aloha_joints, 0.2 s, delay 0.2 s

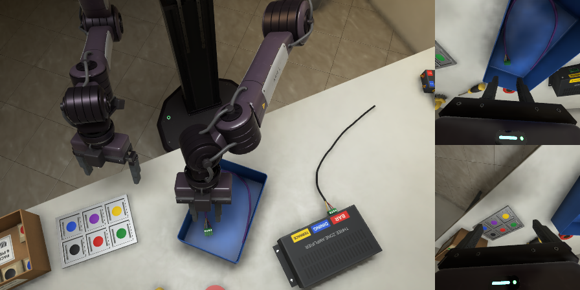R joints -13 5 11 127 0 -96 22, 419 -331 122, 29 -17 -94, 50 87 0, 110. L joints 45 -13 -44 56 -44 -71 69, 583 -153 109, 37 -14 -92, 35 94 0, 40. Torso joints 785. Camera 731 -146 804, -40 9 -91, 32 94 -4
[0.792, -0.228, -0.768, 0.985, -0.764, -1.244, 1.210, 0.36, -0.231, 0.082, 0.194, 2.208, -0.006, -1.672, 0.376, 1.00, 0.785]

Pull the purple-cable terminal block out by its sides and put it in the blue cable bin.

[0.833, -0.240, -0.714, 1.025, -1.002, -1.303, 1.409, 0.72, -0.231, 0.082, 0.195, 2.211, -0.006, -1.673, 0.375, 1.00, 0.785]
